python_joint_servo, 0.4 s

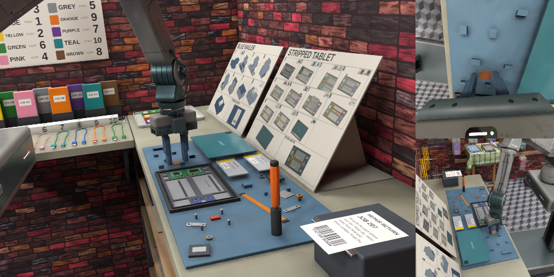R joints -15 52 21 102 -33 32 -47, 498 265 21, 0 0 -100, 97 25 0, 34. Torso joints 571. Base. Camera 406 -747 359, 17 95 -28, 98 -19 -8
arm.servo_j([-0.269, 0.913, 0.367, 1.784, -0.570, 0.556, -0.828])
arm.gripper.move(0.034)
torso.move(0.571)
base.move(0.000, 0.000, 0.000)

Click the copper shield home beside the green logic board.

arm.servo_j([-0.274, 0.923, 0.362, 1.777, -0.573, 0.550, -0.825])
